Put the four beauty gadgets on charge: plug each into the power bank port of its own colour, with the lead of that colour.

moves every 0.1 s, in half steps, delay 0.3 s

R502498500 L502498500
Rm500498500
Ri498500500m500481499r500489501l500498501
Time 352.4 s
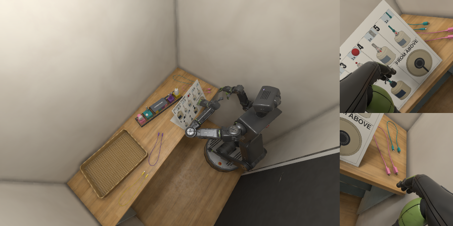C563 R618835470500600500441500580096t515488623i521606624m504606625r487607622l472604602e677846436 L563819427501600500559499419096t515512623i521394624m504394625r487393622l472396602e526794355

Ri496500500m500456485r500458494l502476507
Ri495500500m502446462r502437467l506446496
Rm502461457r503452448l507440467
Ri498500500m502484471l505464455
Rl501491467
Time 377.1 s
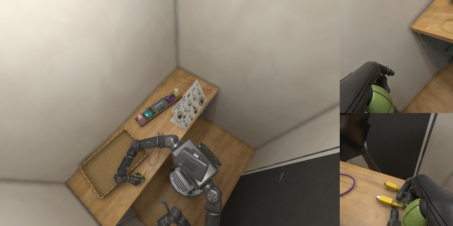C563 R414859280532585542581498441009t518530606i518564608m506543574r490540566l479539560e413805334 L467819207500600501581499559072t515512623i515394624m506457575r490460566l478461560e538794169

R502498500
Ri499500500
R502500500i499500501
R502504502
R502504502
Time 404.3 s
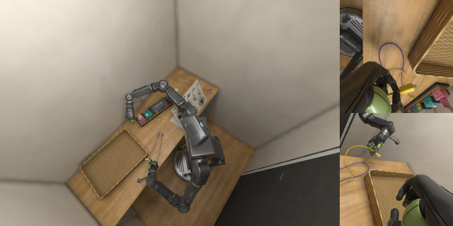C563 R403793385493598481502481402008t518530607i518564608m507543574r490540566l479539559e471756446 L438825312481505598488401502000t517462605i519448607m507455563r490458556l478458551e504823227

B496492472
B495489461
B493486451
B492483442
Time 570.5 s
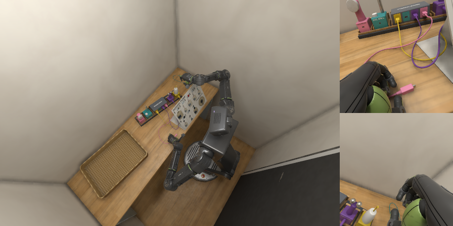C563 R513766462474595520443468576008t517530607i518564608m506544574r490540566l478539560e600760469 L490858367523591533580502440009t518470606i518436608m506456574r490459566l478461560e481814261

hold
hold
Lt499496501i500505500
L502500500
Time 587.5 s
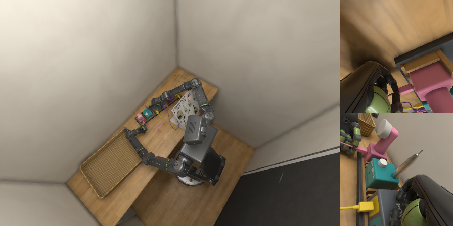C563 R439839444482598502402482493008t517531606i518564608m506544574r490540566l478539560e540765455 L418847402562499579491401506000t516463605i520449607m506455563r490458556l478458551e436813308

R504534502t503492506
hold
Rt504491506
hold
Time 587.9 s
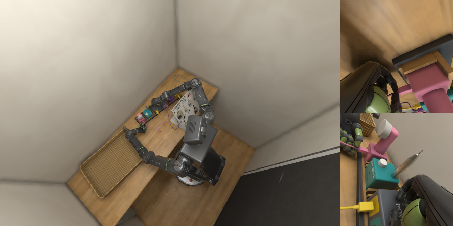C563 R439838444482598503402482493007t517531606i518564608m506544574r490540566l478539560e539765455 L417847403562499578491401506000t515463605i520448607m506455563r490458556l478458551e436812311

hold
Rt505491506 L492496510
R504532502 L494496506
R502526502 L496498504
R502518500t505490505 L498498500
R502506500 L502498498
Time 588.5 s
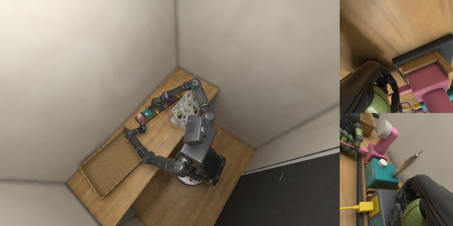C563 R439838444482598503402482493008t517531606i518564608m506544574r490540566l478539560e539766455 L417847403562499579491401506000t515463605i520448607m506455563r490458556l478458551e436812310

R502498498 L504498494
R504498498t503493503 L504498494
R506500496
Rt500497500
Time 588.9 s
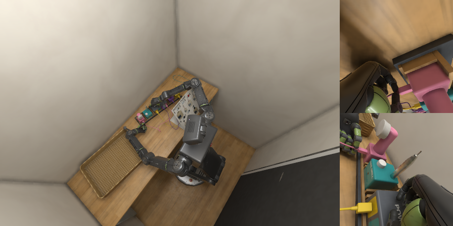C563 R438838444483598502402483493011t519528608i518564608m506544574r490540566l478539560e540765455 L417847403562499579491401506000t516463605i520449607m506455563r490458556l478458551e436813308

Rt499499499
Rt498500499
Rt498501499
R502498498t498502498 Lt503488493i502511493r500499500
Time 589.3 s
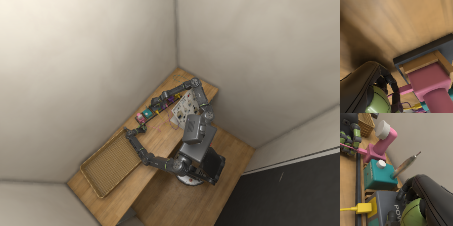C563 R439837444482598502402482493014t521525609i518564608m506544574r490540566l478539560e540765455 L417847402562499579491401506000t517463605i520449607m506455563r490458556l478458551e436814307

R502492494500500498500t498503498 Lt502495497i500502497m500501504r500500503l501502502
R504484490 Lt501504500i498491500m500500506r500502508l501503504
R506476484502500496500t499502500 Lt501507501i498488501m500501506r500501506l500501504
R508470480502502494500 L500498492t501508502i498488502r500500503l500501503
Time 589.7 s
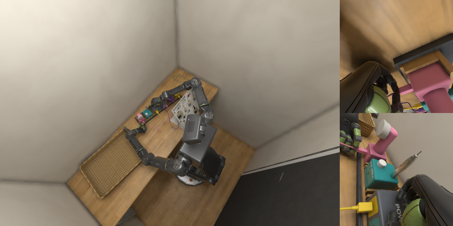C563 R439838444483598502402483493012t518527607i518564608m506544574r490540566l478539560e541765455 L418847402562499579491401506000t516463605i519449607m506455563r490457557l478458552e436814307

R510462472500502492500 L496500486t500504501i498489502m500500502r500500502
R510452468500500490500t500501500 L490500474i499491501m500500502r500500502l500500502
R512446462500500488500 L484500462i499492501m500500502l501500502
R512442458500500486500 L482492456500498506500m500500502r500500501
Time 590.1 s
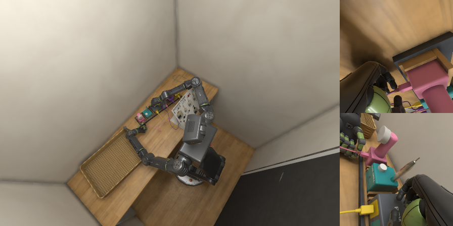C563 R441833441486599503401486494010t517529606i518564608m506544574r490540566l478539560e541763455 L418846402562499579492400505007t518470606i518439607m506457570r490459563l478461556e436814307

R514440458502502486500 L484476460502498518500m500500502r500501501l501500502
R516438458502502486500e494458488 L490460470506498530500m500500502
R518440458500502488500e488456484 L498454482508498536500i500503500l500500501
R518442460502502488500 L500454488508496538500i500505500e488490452
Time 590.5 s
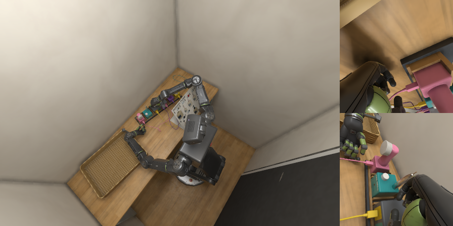C563 R444822434495600503400495494009t517530606i518564608m506544574r490540566l478539560e541756454 L415844396561501579495400505011t517470606i517432608m506456573r490459565l479461558e435814301

R518442458504502488500 L500452490506496538500
R518444456504502490500 L500452490506496538500
R520446454506502490500 L500454490508496538500
R520446452508504492500 L500456490508496538500
